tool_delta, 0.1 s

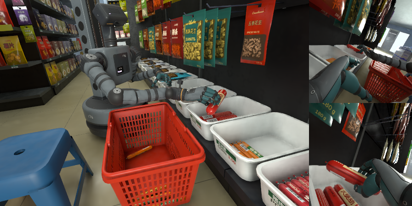R 256 311 710, 77 62 -13, 49 -71 -51, 36, tips 15 22 124, 21 73 125, 4 73 125, -13 73 121, -27 70 109. L 9 293 1030, -36 42 -83, -83 26 49, 96, tips 15 12 123, 21 -106 124, 4 -106 125, -13 -107 122, -28 -104 102. Camera 591, -3 38 92, 100 9 0

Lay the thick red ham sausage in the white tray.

R496489517505486523485t502540484i499478494m500488496r500495499l501498500 L500500500
